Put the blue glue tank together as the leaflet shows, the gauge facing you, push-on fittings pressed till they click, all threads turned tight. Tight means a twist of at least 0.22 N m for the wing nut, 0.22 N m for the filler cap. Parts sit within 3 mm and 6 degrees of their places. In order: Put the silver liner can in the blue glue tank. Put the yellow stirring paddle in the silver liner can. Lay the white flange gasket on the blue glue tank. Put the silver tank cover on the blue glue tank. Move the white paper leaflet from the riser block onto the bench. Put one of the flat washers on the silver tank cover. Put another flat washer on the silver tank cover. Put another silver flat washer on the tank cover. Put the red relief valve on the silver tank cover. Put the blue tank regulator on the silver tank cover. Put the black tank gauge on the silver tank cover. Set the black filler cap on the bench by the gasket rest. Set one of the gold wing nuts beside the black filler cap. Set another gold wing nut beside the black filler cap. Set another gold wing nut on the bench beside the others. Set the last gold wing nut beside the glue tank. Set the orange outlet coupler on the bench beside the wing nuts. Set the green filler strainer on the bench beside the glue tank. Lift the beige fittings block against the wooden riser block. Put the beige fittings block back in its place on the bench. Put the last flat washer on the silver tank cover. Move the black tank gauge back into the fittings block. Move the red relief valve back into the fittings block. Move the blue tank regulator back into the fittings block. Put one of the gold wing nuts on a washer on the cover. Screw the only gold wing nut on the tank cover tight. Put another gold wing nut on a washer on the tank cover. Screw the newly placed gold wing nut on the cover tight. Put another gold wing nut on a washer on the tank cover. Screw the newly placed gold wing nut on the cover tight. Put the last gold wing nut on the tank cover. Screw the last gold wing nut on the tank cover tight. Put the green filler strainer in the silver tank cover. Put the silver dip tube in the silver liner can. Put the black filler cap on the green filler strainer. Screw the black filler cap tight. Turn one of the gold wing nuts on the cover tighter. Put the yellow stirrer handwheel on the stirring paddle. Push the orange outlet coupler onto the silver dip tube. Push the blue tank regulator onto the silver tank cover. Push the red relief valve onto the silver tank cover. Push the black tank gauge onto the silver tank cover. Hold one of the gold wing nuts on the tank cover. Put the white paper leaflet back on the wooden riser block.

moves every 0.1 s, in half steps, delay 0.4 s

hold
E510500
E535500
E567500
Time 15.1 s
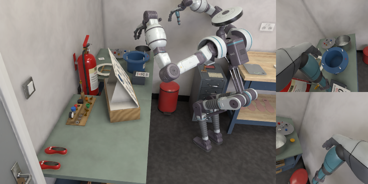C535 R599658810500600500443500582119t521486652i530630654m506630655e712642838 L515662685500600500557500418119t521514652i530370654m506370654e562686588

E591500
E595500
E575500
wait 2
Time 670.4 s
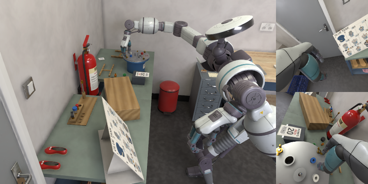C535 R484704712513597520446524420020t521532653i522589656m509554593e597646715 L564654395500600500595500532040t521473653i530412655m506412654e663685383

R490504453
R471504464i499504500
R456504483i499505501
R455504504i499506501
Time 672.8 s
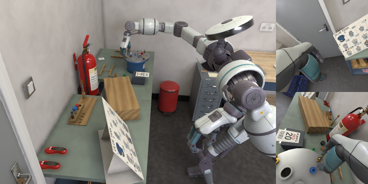C535 R482705703510598515445518418018t521532653i522586655m509554593e598647715 L564655395500600500595500532040t521473653i530412655m506412654e663685383

hold
hold
R500500500
hold
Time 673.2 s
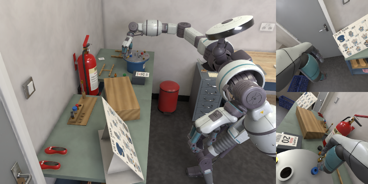C535 R483706703498600497444496417018t521532653i522585655m509554593e605650717 L564654395500600500595500532040t521473653i530412655m506412654e662685383

R501500502
R501500502
hold
hold
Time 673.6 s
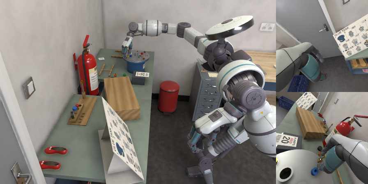C535 R483706703498600497444496417017t521532653i523585655m509554593e605650718 L564654395500600500595500532040t521473653i530412655m506412654e662685383

R498500501501484502500t500502500i500496500
R498500501501470502500t501504500i501495500
R497502499502460499500i501494500e449492487
R497502499501460497500t500503500i501494500
R495500498502460499500t500503500
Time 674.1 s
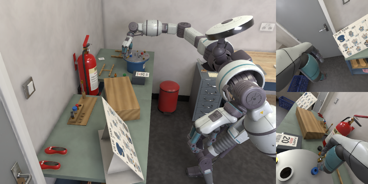C535 R483706703498600497445496417017t521532653i523585655m509554593e606650718 L564654395500600500595500532040t521473653i530412655m506412654e662685383

R497502499502462499500
R499502498502476499500t500503500
Rt500501500i500498499
R501500502t500506499i501492498m500500498
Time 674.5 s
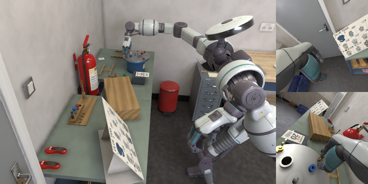C535 R482706703498600497469496405010t522536653i524578655m509554593e598649715 L564654395500600500595500532040t521473653i530412655m506412654e662685383

R501498502500500500500t500501500i500501500m500500501
Rt500503499i500497499m500500499
Rt500502499i500497499m500500498
R500502500500504500500t500499501i500502501m500500501
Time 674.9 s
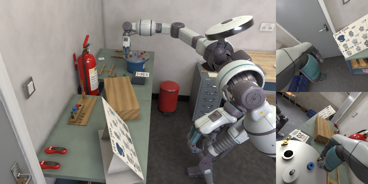C535 R482706703499600497483497401006t522538653i524575654m509554593e591649713 L564654395500600500595500532040t521473653i530412655m506412654e662685383

R500502500500524500500
R501500502500546500500t500500501i500501500m500500501
R502498504500558500500t501506498i501494498m500500497
R503498501498562501500t500499500i500501500m500501500
R503498501499562503500t500498500m500500501
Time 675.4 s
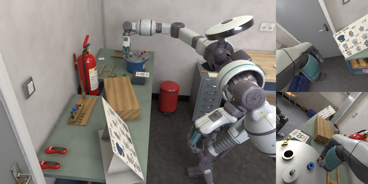C535 R482706703499600497483497401001t522542652i524573654m509554591e591649713 L564654395500600500595500532040t521473653i530412655m506412654e662685383

R500498500499562503500i499501500
R500498500499562503500t500499501i499500500
R500500500499562503500
R501498502499562503500
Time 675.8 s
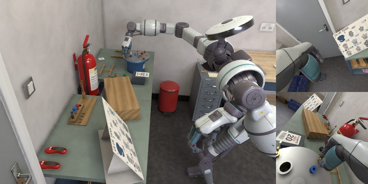C535 R482706703499600498449498414003t522542652i524575655m509554591e603649717 L564654395500600500595500532040t521473653i530412655m506412654e662685383

R501498502501562502500
R501500502501562502500
R500500500501562502500t501501499
R500500500498562501500
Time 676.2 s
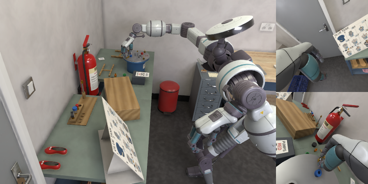C535 R483706703498600499417498444006t521539654i524577655m509554593e615650720 L564654395500600500595500532040t521473653i530412655m506412654e662685383

R500500500500562500500
R500498500500562500500t503502500
R502500499501562502500t504503500i499499500
R503500501501562502500
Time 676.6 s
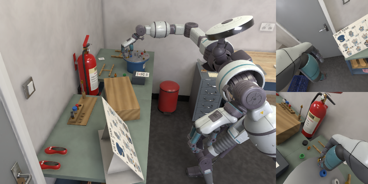C535 R483706703498600500402498479007t520539654i524577655m509554593e622650721 L564654395500600500595500532040t521473653i530412655m506412654e662685383

R503500501502562499500t506504500
R501500502502564499500t507504499i499498499
R501500502502564499500t508504499
R503500501502564499500t510505499e447492490 Le500502500
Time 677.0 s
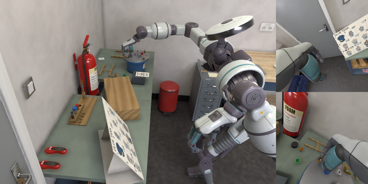C535 R483706703498600501404497527008t518538653i524577655m509554593e623650721 L564654395500600500595500532040t521473653i530412655m506412654e662685383

R503500501501562497500t512505499i499498499
R503498501501554497500
R503500501502540499500t515506499i498497499
R504500500502526499500t517507500
